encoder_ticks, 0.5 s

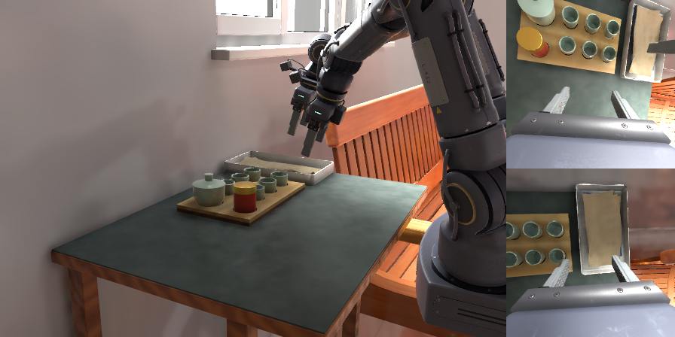R joints -24 28 -19 85 -25 54 15, 572 -213 165, 33 -12 -94, 2 -99 14, 79. L joints -39 29 0 98 -28 46 58, 458 -45 159, 34 -18 -92, 4 -98 20, 79. Torso joints 383. Base. Camera 31 1024 411, 47 -84 -27, -87 -49 0
1774,2370,1832,3011,1765,2664,2214,79,1601,2374,2045,3166,1734,2571,2706,79,383,0,0,2048

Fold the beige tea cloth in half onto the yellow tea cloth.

1736,2227,1842,3121,1783,2757,2230,96,1687,2237,2050,3205,1789,2734,2534,96,383,0,0,2048
